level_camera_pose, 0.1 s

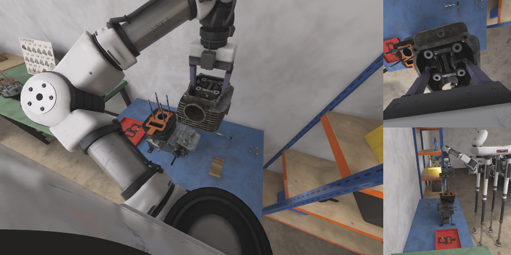R 52 227 355, 0 100 0, 93 0 -37, 87. Base. Head 21 50. Camera 792, 0 77 64, 100 0 0
R513557339500600500593500463087 B500500500 E500500

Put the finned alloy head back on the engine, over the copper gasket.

R501555344499600501593501464110 E501500
